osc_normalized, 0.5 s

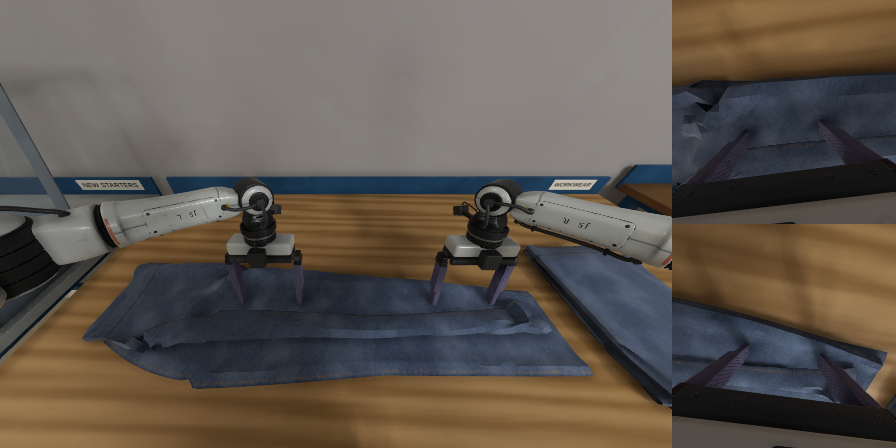R 453 -302 20, -20 -1 -98, 1 -100 0, 126. L 456 157 20, -21 0 -98, 0 -100 0, 126. Base. Head 0 40. Camera 154 0 503, 77 0 -64, 0 -100 0

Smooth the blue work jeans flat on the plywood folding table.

[-0.085, 0.001, 0.019, 0.000, 0.000, 0.000, -0.97, -0.082, 0.000, 0.015, 0.000, 0.000, 0.000, -0.97, 0.000, 0.000, 0.000, 0.000, 0.000]
